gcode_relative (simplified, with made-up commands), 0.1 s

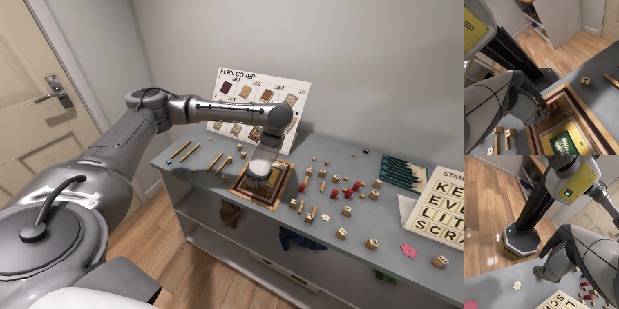R 495 -426 152, 0 0 -100, -70 71 0, 10, tips 16 32 134, 16 70 135, 7 47 81, -11 44 71. L 523 163 54, 17 1 -98, 98 1 17, 3, tips 16 -37 134, 17 -65 136, 7 -49 68, -11 -46 60. Base. Head 28 41. Camera 130 37 534, 66 36 -66, 48 -88 0

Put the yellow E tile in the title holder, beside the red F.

T1 G91 G1 X-0.2 Y0.4 Z0.2 A0.0 B0.0 C0.0 S10.2
T2 G91 G1 X0.0 Y-0.4 Z-1.1 A0.0 B0.0 C0.0 S0.0
